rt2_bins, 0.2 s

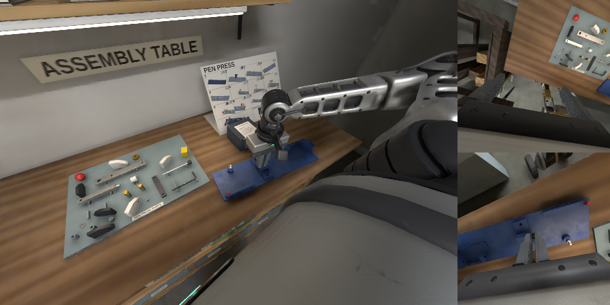R 281 -326 949, 0 0 -100, 28 96 0, 8. L 436 363 1250, 0 0 -100, 0 -100 0, 110. Base. Head -38 48. Camera 102 -49 1347, 53 -41 -74, -62 -79 0

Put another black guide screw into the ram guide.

0 118 110 119 128 128 173 254 128 128 128 128 128 128 0 128 128 128 128 128
